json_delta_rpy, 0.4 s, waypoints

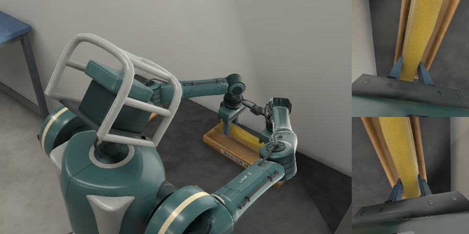R 625 -91 76, 4 0 -100, 100 4 4, 37. L 618 87 77, 4 1 -100, -100 -4 -4, 37. Base. Camera -311 -545 1050, 55 54 -64, 71 -71 1

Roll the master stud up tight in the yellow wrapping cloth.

{"right": {"position": {"x": 6.3, "y": -6.0, "z": -2.7}, "rotation": {"roll": -0.2, "pitch": -0.4, "yaw": 0.0}, "grip": 0.00}, "left": {"position": {"x": 6.9, "y": -5.4, "z": -3.2}, "rotation": {"roll": 0.1, "pitch": -0.6, "yaw": -0.4}, "grip": 0.00}, "base": {"forward": -0.1, "left": 0.0, "turn_left": 0.0}}
